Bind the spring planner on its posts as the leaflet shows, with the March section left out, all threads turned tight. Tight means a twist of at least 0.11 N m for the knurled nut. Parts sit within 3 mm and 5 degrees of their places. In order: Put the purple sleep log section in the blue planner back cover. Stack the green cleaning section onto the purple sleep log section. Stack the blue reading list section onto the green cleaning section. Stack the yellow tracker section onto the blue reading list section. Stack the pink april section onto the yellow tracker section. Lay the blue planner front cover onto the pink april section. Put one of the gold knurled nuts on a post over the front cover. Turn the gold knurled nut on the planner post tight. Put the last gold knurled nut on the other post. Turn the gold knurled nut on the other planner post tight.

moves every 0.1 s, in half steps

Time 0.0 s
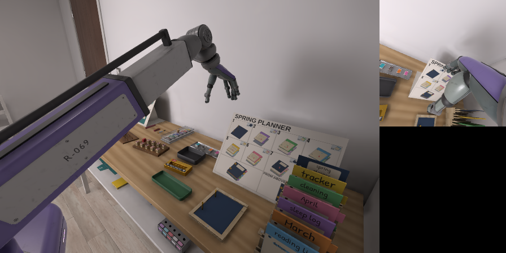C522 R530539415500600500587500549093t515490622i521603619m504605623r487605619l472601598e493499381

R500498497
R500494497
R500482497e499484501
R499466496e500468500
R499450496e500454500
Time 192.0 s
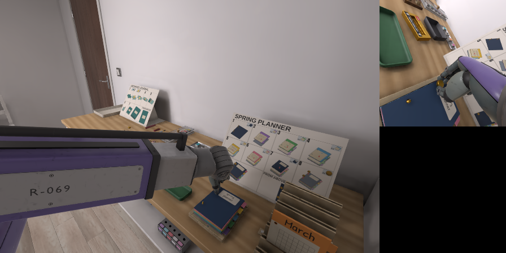C522 R525616376510599501518497598012t513533621i523560622m505561622r492528564l483531556e499560336

R500498500500524500500t506517494i499493498
hold
hold
R501498499
Rt508518494
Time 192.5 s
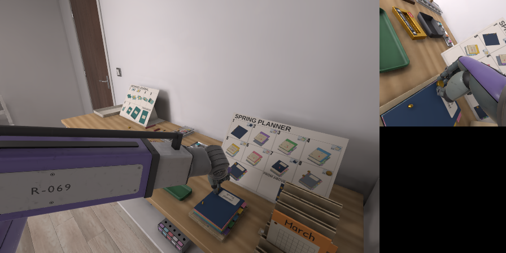C522 R525616377510599500525497597012t513533621i524559622m505561622r492528564l483531556e496560336

Rt504509497i499497499m500496498r500500499
Rt499500500i500499500m500501500r500499500
Rt499499500i500501500r499500500
Rr500501500
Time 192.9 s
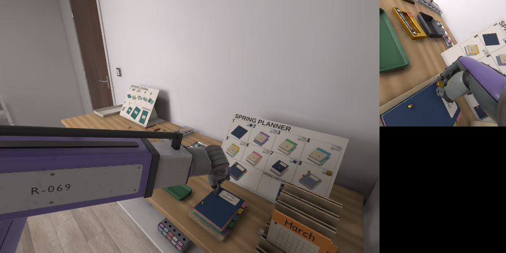C522 R525616377510599500525497597014t512531622i524560622m505562622r492528564l483531556e496560336

Rt501500500i500501500m500501500r500501500
Rt501499500i500501500
Rt500496499i500504500m500504500r500500499
Rt500495499i500504500
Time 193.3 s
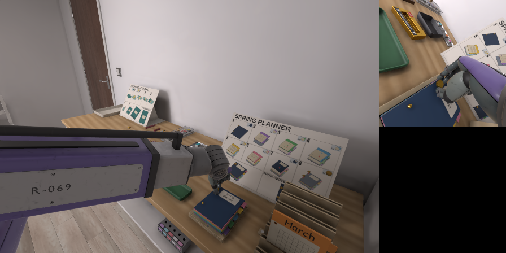C522 R526616377511599500525497597020t512529621i524563622m505565622r493529565l484531556e496560336

Rm500503500r500500501l500500502
Rt502498500i500502500m500502500r499501507l500499505
R499494499t502497501i500505501m501504501r499501506l499501507
R499488499m501504500l499501510
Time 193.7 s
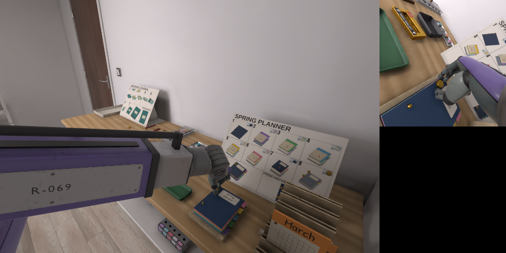C522 R525616377510599500525497597026t514526621i524566623m506567623r492529570l483530560e496560336

R500476497i499504500r500501503
R500464497t501500500m500502500r500501503l500501505
R490464509t501499500i500502500m500502500r500501503
R474474531i500502500r499501503l500501502
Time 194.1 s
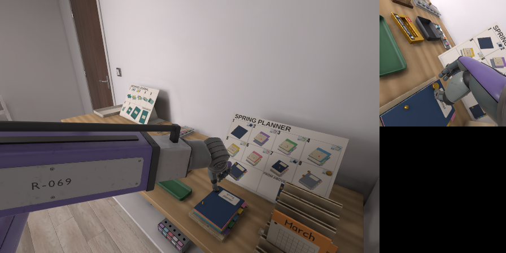C522 R524610378511599500525497597032t515524622i524571623m506571623r492531575l482532567e495555337

R453486559499500501500r499501503l500501502
R435490580500500503500l500501502
R423490594
R416490601501500504500r500500501
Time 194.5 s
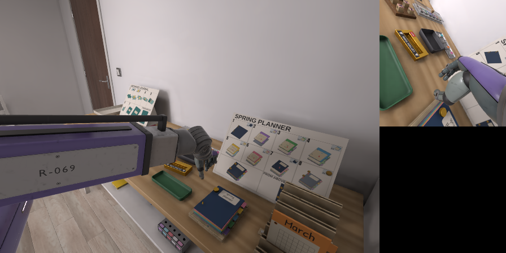C522 R512608393509600499525498597034t515523622i524572623m506572623r491532578l481533569e487553348

R416490604l501500501
R413490606501498504500
R413490606
R413488606l500500501
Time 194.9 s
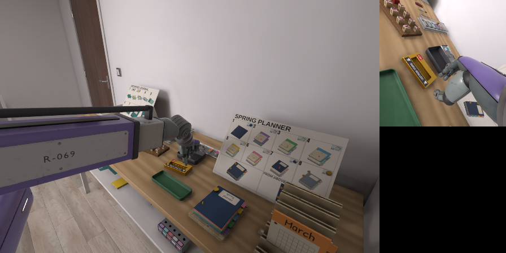C522 R496606414507600499525499597034t515523622i524572623m506572623r491531578l482532570e475552365

R414488605503500503500
R414488605
R414490605
R413488606501498501500
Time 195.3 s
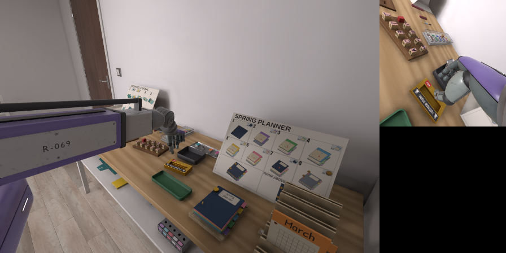C522 R480605434506600499525499597034t515523622i524572623m506572623r491531579l482532570e463551383

R414488605501498504500
R414488605
R414490605
R414490605
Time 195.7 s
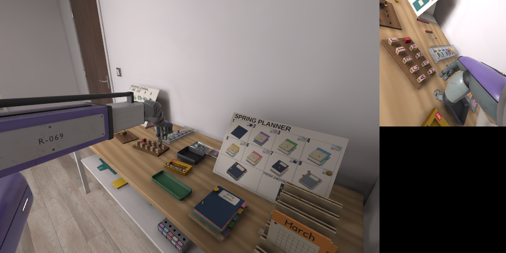C522 R464603455505600499524500597034t515523622i524572623m506572623r491531579l482532570e451549401

R416488604503500503500
R416488604
R417488605501498504500
R414490605501498504500
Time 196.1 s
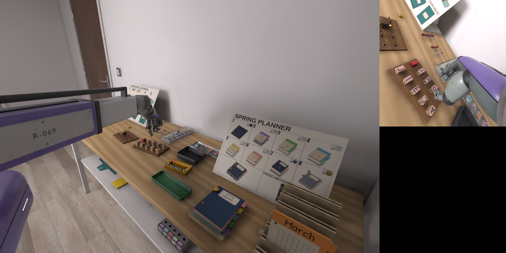C522 R448601475503600499524500597034t515523622i524572623m506572623r491531579l482532570e439548420

R419490601
R423488594503500503500
R435488580503498503500
R449492563
